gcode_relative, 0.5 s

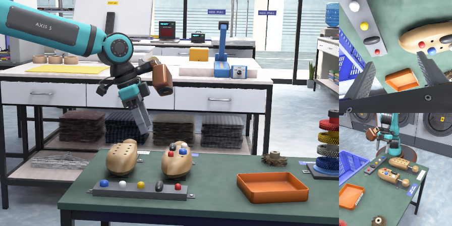R 662 217 174, 37 0 -93, 3 100 1, 70. Camera 787 -1028 489, -5 98 -22, 100 5 2

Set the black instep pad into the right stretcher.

G91 G1 X24.3 Y-49.2 Z-75.7 A-0.2 B-5.2 C-0.1 S70.0
